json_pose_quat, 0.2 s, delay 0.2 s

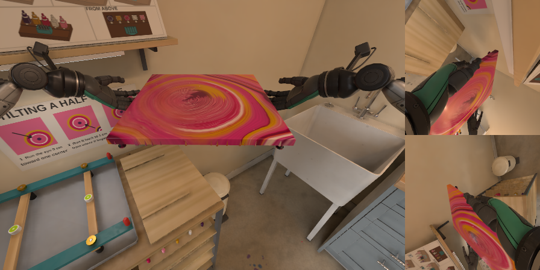R 569 -188 489, 51 85 14, 43 -11 -90, 15, tips 69 88 87, 30 114 118, 6 122 125, -19 114 119, -42 98 103. L 570 194 489, 50 -86 13, -43 -11 90, 16, tips 69 -87 87, 30 -114 118, 5 -122 125, -19 -115 119, -42 -97 103. Base. Head 0 38. Camera 88 1 665, 79 0 -62, 0 -100 0
{"right": {"position": [0.569, -0.188, 0.489], "rotation": [0.666, -0.656, 0.034, -0.353], "gripper": 0.015, "thumb": [0.069, 0.088, 0.087], "index": [0.030, 0.114, 0.118], "middle": [0.006, 0.122, 0.125], "ring": [-0.019, 0.114, 0.119], "little": [-0.042, 0.098, 0.103]}, "left": {"position": [0.570, 0.194, 0.489], "rotation": [0.666, 0.658, 0.028, 0.351], "gripper": 0.016, "thumb": [0.069, -0.087, 0.087], "index": [0.030, -0.114, 0.118], "middle": [0.005, -0.122, 0.125], "ring": [-0.019, -0.115, 0.119], "little": [-0.042, -0.097, 0.103]}, "base": [0.000, 0.000, 0.000], "head": [-0.001, 0.663]}

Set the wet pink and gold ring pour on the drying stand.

{"right": {"position": [0.569, -0.189, 0.490], "rotation": [0.666, -0.656, 0.035, -0.353], "gripper": 0.014, "index": [0.029, 0.114, 0.118], "middle": [0.006, 0.120, 0.125], "little": [-0.041, 0.096, 0.103]}, "left": {"position": [0.570, 0.193, 0.490], "gripper": 0.014, "middle": [0.006, -0.118, 0.126], "little": [-0.042, -0.097, 0.104]}, "base": [-0.001, 0.004, 0.008]}
